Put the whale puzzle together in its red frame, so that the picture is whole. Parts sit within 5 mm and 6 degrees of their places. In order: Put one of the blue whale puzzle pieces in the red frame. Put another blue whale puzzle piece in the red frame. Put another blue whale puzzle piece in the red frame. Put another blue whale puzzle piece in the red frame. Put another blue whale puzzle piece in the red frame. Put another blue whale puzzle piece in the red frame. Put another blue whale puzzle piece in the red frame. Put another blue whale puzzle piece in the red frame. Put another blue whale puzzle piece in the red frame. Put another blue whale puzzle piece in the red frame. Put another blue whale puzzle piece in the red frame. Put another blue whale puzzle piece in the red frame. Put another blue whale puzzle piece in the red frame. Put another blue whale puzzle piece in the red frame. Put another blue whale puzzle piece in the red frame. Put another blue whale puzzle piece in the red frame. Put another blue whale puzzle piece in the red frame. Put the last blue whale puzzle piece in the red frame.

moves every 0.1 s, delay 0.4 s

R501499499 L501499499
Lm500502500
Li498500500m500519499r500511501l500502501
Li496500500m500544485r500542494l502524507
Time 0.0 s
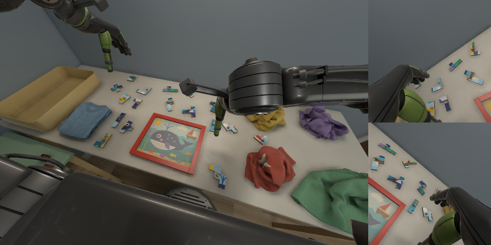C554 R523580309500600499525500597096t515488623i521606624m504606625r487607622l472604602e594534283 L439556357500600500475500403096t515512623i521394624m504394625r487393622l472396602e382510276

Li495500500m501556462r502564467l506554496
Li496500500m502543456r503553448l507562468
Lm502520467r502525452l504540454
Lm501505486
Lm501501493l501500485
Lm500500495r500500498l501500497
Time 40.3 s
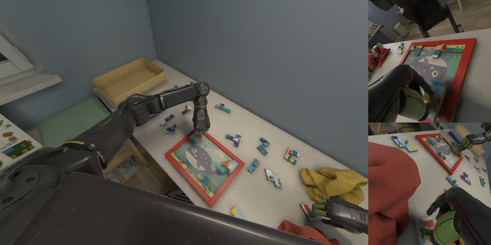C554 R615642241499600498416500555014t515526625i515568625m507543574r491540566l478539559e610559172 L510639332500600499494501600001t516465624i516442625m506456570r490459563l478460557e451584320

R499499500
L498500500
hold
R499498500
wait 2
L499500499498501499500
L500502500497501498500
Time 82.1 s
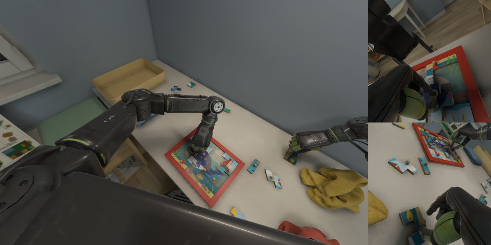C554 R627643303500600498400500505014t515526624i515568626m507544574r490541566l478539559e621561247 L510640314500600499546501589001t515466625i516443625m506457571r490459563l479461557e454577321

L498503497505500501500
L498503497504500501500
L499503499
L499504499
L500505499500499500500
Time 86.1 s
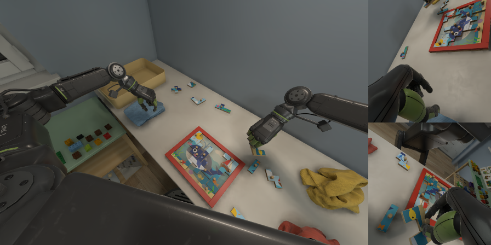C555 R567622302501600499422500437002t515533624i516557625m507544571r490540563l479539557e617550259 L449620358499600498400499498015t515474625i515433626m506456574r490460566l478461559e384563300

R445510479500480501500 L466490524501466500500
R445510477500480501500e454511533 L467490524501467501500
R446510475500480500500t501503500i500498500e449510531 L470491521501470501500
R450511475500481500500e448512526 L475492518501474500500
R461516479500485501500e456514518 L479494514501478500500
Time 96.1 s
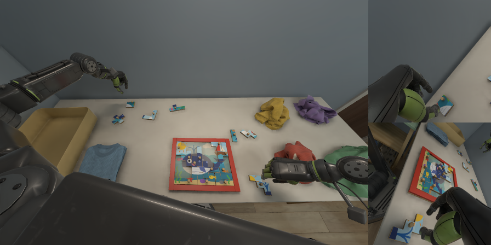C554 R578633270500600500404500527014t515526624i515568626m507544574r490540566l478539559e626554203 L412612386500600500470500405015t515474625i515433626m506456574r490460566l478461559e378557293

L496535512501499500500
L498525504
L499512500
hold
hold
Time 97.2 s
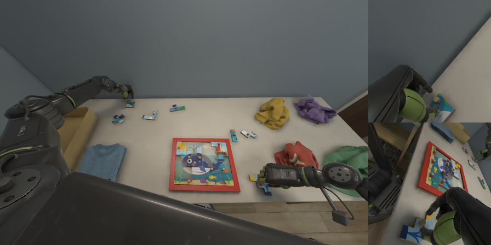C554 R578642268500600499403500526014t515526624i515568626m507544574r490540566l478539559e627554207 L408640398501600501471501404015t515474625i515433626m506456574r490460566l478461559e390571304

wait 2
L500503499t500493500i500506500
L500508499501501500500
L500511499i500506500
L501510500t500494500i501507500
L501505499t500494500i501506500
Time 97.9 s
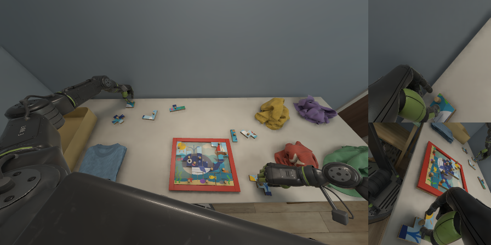C554 R578642269500600499403500526014t515526624i515568626m507544574r490540566l478539559e627554207 L407640398501600501471501404015t515474625i515433626m506456574r490460566l478461559e390571304

Lt500494500i501507500
Lt500497499i500504499
L499497499t501496498i501505498m500500498r500500499l501500499
L499486500m500500497r500499498l501500498
L501473500e492483497
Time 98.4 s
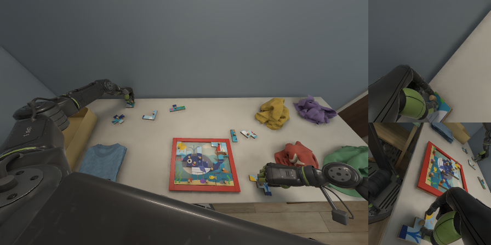C554 R578642269500600499403500526014t515526624i515568626m507544574r490540566l478539559e627554207 L408645398501600502470502405002t515465625i516441626m506456574r490460566l478461559e391573304

L506469495500504500500t500496499i500503499m500500498r500499498
L512473489500510500500
L524482479500519500500
L535490470500528499500
L539497464499533499500
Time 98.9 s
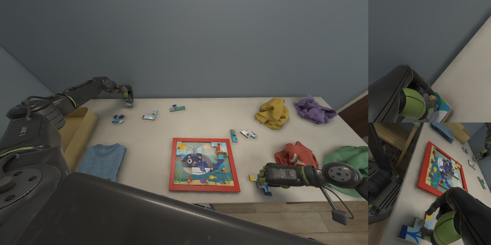C554 R578642269500600499403500526014t515526624i515568626m507544574r490540566l478539559e627554207 L408639398501600502470502405001t515465625i516442626m506456572r490459564l479461558e389570304

L540498463499534500500
L540499463500534500500
L539499462500535499500
L538499461499535499500
L537499460499534499500e504501504
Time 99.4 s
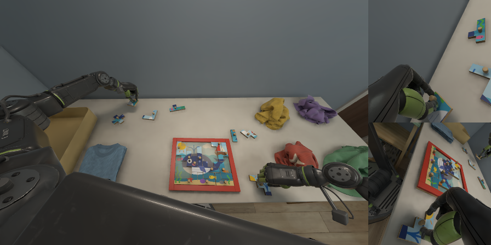C554 R578642269500600499403500526014t515526624i515568626m507544574r490540566l478539559e627554208 L421632386501600501436502423001t515465625i516442626m506456571r490459563l479461557e384567299

L536499460499534500500
L535499459500534500500
L534500458500534500500
L532499458499534500500
L531499458499533500500
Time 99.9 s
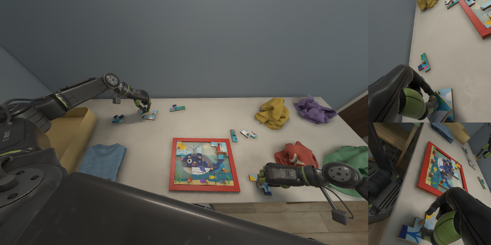C554 R578642269500600499403500526014t515526624i515568626m507544574r490540566l478539559e627554208 L442632366502600500403502476001t515465625i516442626m506456571r490459563l479461557e384569299

L531499457499534500500
L530499456499534500500e517504514
L529498455500533500500e519504515
L528498455500533500500e522507515
L527499454499534500500e526508516
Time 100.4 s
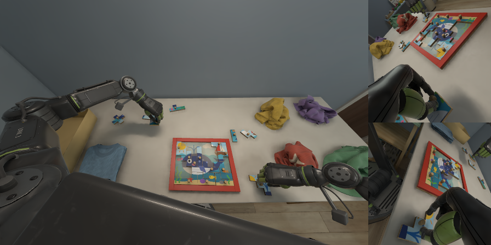C554 R578642269500600499403500526014t515526624i515568626m507544574r490540566l478539559e627554208 L460632344501600500407501538001t515465625i516442626m506456571r490459563l479461557e389572303

L526499454499533500500e529507517
L525499453500533500500
L524499452500533499500
L523499451500533499500
L522500450500533500500
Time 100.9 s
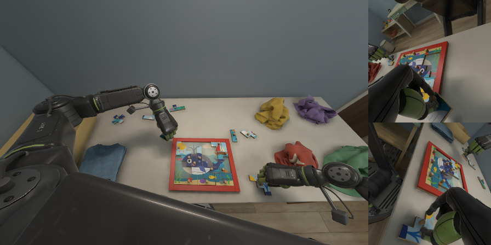C554 R577642269500600499403500526014t515526624i515568626m507544574r490540566l478539559e627554208 L475632320500600499448501585001t515465625i516442626m506456571r490459563l479461557e400575311

L521501453500532500500
L516507461499526500500
L510513472500518500500
L504515486500509500500
L500514495e506504499
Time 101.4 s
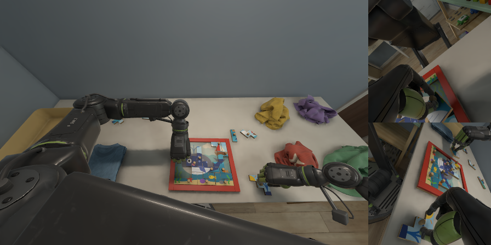C554 R577642269500600499403500526014t515526624i515568626m507544574r490540566l478539559e626554208 L488632294499600499508501600001t515465625i516442626m506456571r490459563l479461557e421580319

L499508500
L499502500
hold
hold
hold
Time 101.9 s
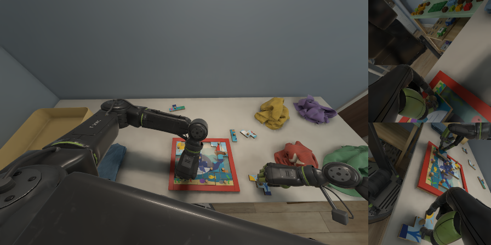C554 R577642269500600499403500526014t515526624i515568626m507544574r490540566l478539559e626554208 L492638281499600499537501593001t515465625i516442626m506456571r490459563l479461557e435585319

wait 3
L497502499500501498500
L497504499500501496500
L497507499
L499509499
L500509499
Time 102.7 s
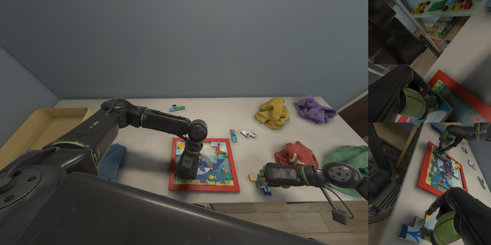C554 R577642269500600499403500526014t515526624i515568626m507544574r490540566l478539559e626554208 L493639282499600499536501593001t515465625i516442626m506456571r490459563l479461557e435585319

L500506499
L499503499501500499500
hold
L499500500
hold
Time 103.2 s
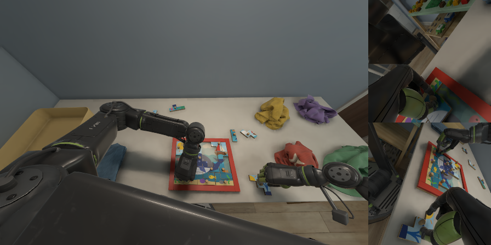C554 R577642269500600499403500526014t515526624i515568626m507544574r490540566l478539559e626554208 L492644281502600499537500593001t515465625i516442626m506456571r490459563l479461557e433587318

R499500500t500505500i500493500 Lt501497499l500500499
R499503500 Lt500499500i500501500l500500499
R498507500i500493499 L499499499t500501500i500499500l500500501
R498509500t500504500i501493499 Lt500504500i500497500l500500501
R499509499t500504500i501494500 Lt500505500i499495500
R499505499t500504500 Lt500509500i499490500m500500502r500500501l500500501
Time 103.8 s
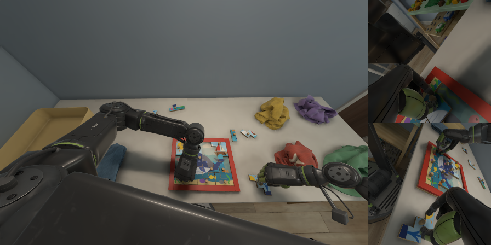C554 R577642269500600499403500526011t515528624i515565626m507544574r490540566l478539559e626554208 L492644281503600500537499593001t515465625i516442626m506456571r490459563l479461557e433588318

Rt500504500i500499500 L499497500t500506500i499493500r500500502
Rt500502499i500497498m500500499r500500499 L499488500m500500502l501500502
R499497500m500500498r500500498l501500498 L498479502500499500500m500500502
R499486500m500500497 L492478512500494500500r500501501
R498474500r500500498 L485482526500487501500
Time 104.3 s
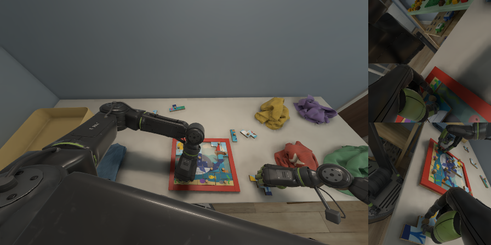C554 R577646269500600499403500526002t515533625i516557626m507544574r490540566l478539559e627555210 L492644281503600500537499593012t515472625i515435626m506456572r490459563l478461558e433588318

R493470502 L478489540499479501500r500501501
R486473505 L473496550499473500500t500499500
R470481515 L470499555500471500500
R455490524499499500500 L470500555500471501500e463486488
R447496528499498500500 L471500555500472501500e470487489
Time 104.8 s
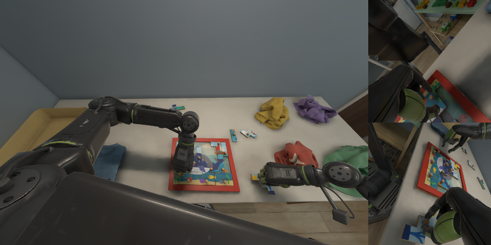C554 R577639269500600499403500526002t515533624i516556625m507544571r490540564l479539558e626554207 L488635289502600500524500597015t515474625i515433626m506456574r490460566l479461560e426583319

R446499529500498500500 L472500556500472500500e476490490
R445499528 L471500555500471500500e481493491
R445498528501499501500 L471499554500471501500e486494493
R445498528501499501500 L471499553500471501500e491496495
R445499528501499500500 L472500553500472500500e496497498
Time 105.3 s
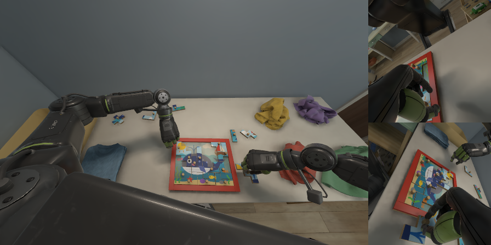C554 R557633280500600498403501524002t515533624i516556625m507544571r490540563l479539557e627554223 L474635319502600500471501596014t515473625i515433626m506456574r490460566l479461560e405576314

R445498529501499500500 L472500554500471500500e501497502
R446499529500499500500 L472500554500471501500e506498505
R447500528500499501500 L474502551501473501500e510500507
R449502527501499501500 L477505546501476500500e515503509
R460507521501499500500 L486511529500484500500e515505507
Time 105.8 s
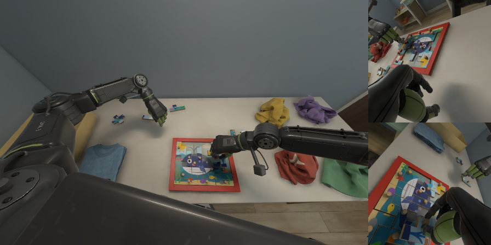C554 R528633296501600499402501522002t515533624i516556625m507544571r490540563l479539557e617555260 L459635349502600499426502567014t515473625i515433626m506456574r490460566l479461560e399573310

R474512514t501503499i500499500m500500499r500501499l500500499 L494515513501492501500
R489514507 L500511503
R498513501
R502508499
L501498498500500500500
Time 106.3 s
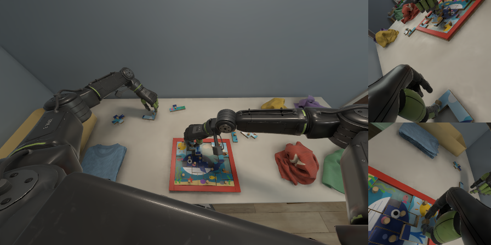C555 R503636310501600499402501519002t515533624i516556625m507544571r490540563l479539557e595559283 L447638371502600499405502531014t515473625i515433626m506456574r490460566l479461560e405574313

R501500499
hold
hold
hold
hold
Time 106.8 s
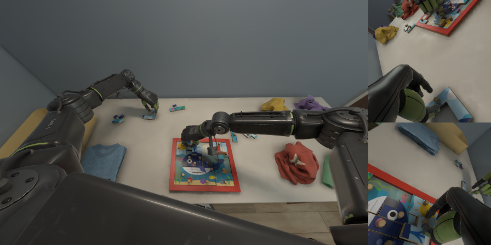C555 R501640311501600499402501520002t515534624i516557625m507544570r490541562l479539557e591563286 L447640372501600500405501530014t515473625i515433626m506456574r490460566l479461560e406575314

R501498498 L502498498
hold
R501499498
hold
hold
R500502500503499501500
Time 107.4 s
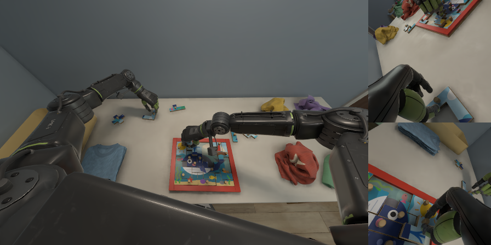C555 R501640311501600499402501520002t515534624i516557625m507544570r490541562l479539557e592563285 L448640372501600500405501530014t515473625i515433626m506456574r490460566l479461560e406575313

R500505500506498502500i501497499
R501504499505498502500
hold
hold
R500499498
hold
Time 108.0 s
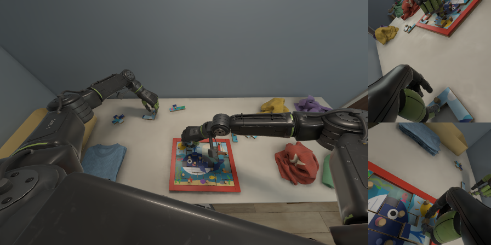C555 R501642311499600503402499518002t515534624i516557625m507544570r490541562l479539557e592564285 L448640372501600500405501530014t515473625i515433626m506456574r490460566l479461560e406575313

R500499498500501499500
R500499498501502498500
R499499499501504498500
R499500499501503499500
R500501499
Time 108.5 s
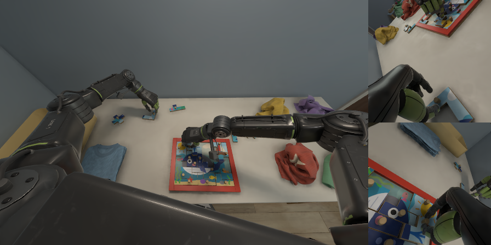C555 R501642311498600505402498517002t515533624i517557625m507544570r490541562l479539557e593564284 L448640372501600500405501530014t515473625i515433626m506456574r490460566l479461560e406575313

R501503499
R501504499
R501505499500501500500
R500505499
R500503498
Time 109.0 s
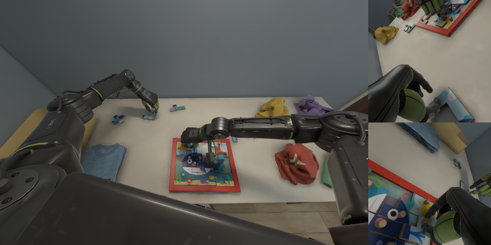C555 R501643311501600506402500521002t515533624i517557625m507544570r490541562l479539557e592565285 L448640372501600500405501530014t515473625i515433626m506456574r490460566l479461560e406575313

hold
hold
Rt500502500i500498500 L501503499t500494500i500507500
Rt500501500i500499500 L501507499501500501500
R501499499t500499500i500501500 L501509499t500494500i501507500
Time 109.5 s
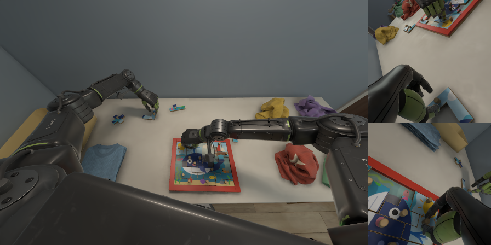C555 R501645311501600506402500522002t515533624i517557625m507544570r490541562l479539557e592567284 L448640372501600500405501530014t515473625i515433626m506456574r490460566l479461560e406575314

Rt500497500i500503500 L501509499t500494500i501508500
Rt500495500i499505500 L501505499t500495500i501507500
R500497499t500493500i499509500m500500502r500500502l500500501 Lt500495500i501507500
R500489499t500496500l500500502 Lt501496499i501505498m500500499
R503480499500501500500 L500497499m500500498r500499498l500500498
R516479503500505500500m499500502r500500502l500500502 L500486499t500496498m500500497
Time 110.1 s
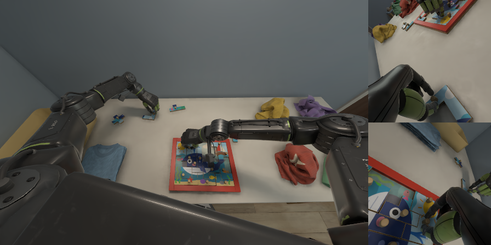C555 R501645311501600506402500522004t515532624i516558625m507544570r490541562l479539557e592567284 L448644372500600501405500530003t515467625i516441626m506456574r490460566l479461560e407577314

R532484507500509500500 L502473498r500500497l500500498
R546491510499513500500r500499501 L508469497500496500500
R555495512499516501500m500500501e532492472 L517474495500491500500
R558498513499517501500e531491470 L535483490500481501500
R557499513498516500500 L550491484501472501500e484494491
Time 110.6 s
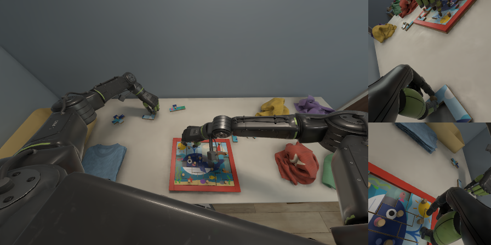C555 R504639312501600506403500525014t515526624i516567625m507544572r490541565l479539559e595564283 L448643372500600501405500530001t515466625i516443626m506456573r490459565l479461558e407576313

R554499512498515500500 L552496479501470500500e486494492
R551499512499515500500 L549497478501471499500
R547500511499514500500 L545499477500472499500
R543498511500513501500 L541498476500474499500
R542498510500512501500 L538498476500475499500
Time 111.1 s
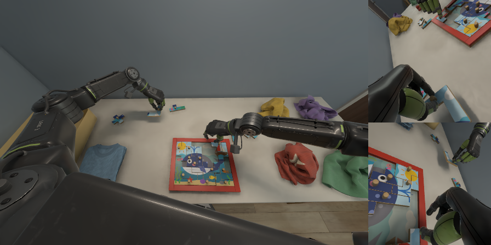C555 R531637318502600503414500551014t515526624i516567625m506544574r491540566l479539559e611559268 L461633368499600501400499505001t515466625i516443626m506456571r490460563l479461557e399572310

R542499509499512500500 L536499474500475499500
R542499510499512500500 L535498472500474499500
R543500510499513500500e506496488 L535498469500473499500
R546503511499514501500 L537498464501469499500
R545506511500513501500 L539499457501466500500t501496499m500500499r500499499l500499499
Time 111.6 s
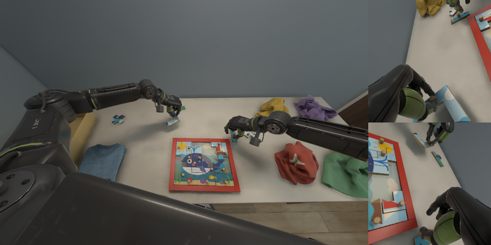C555 R556637325501600501429500571014t515526624i516567625m506544574r491540566l479539559e619558255 L484632356499600500410499457001t515466625i516443626m506456571r490460563l479461557e398570311

R530512507500508500500 L538498452500465499500
R513514503500504500500 L533500453500467499500
R502509500 L524507462500475500500
L515513473500483500500
L505515486500491500500
